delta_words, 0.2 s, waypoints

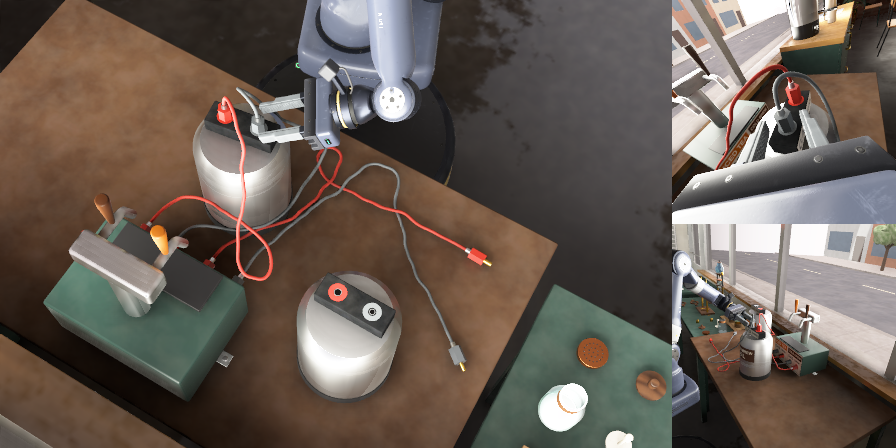R -76 1304 777, -94 34 0, -1 -1 100, 46. Camera 1590, 3 91 41, 100 -3 0

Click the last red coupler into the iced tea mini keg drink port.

R right 43 up 5 near 4 tipnear 1 ccw 1 tipright 2 open 1
